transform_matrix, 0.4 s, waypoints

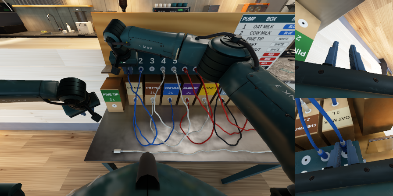R 582 97 1071, 52 0 -86, -1 100 -1, 14. L 417 278 953, 39 32 -87, -64 77 0, 26. Base. Head 0 41. Camera 114 0 1302, 75 0 -66, 0 -100 0
right matrix: -0.856 -0.007 0.516 0.582 -0.010 1.000 -0.002 0.097 -0.516 -0.007 -0.856 1.071; gripper: 0.014
left matrix: -0.662 -0.642 0.386 0.417 -0.558 0.767 0.318 0.278 -0.500 -0.005 -0.866 0.953; gripper: 0.026
base: 0.000 0.000 0.000
head: 0.001 0.722

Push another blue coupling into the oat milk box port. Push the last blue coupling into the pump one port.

right matrix: -0.853 -0.006 0.522 0.602 -0.008 1.000 -0.002 0.095 -0.522 -0.006 -0.853 1.071; gripper: 0.000
left matrix: -0.660 -0.645 0.385 0.417 -0.561 0.764 0.320 0.278 -0.501 -0.005 -0.866 0.953
